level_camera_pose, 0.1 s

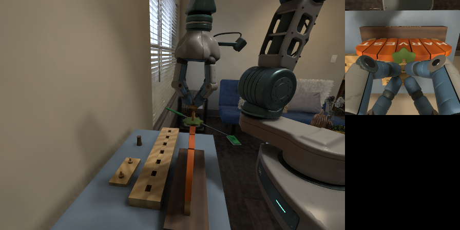R 56 108 425, -1 100 0, -80 -1 -59, 14, tips 0 -16 155, 18 0 156, 0 17 155, -15 0 154. Base. Camera 405, 1 34 94, 100 -1 0
R514527356499600500420499441014t500500500i500500500m500500500r500500500 B500500500

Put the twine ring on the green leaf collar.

R515529356500600500420500440000t500516491i472500482m500473482r525500483
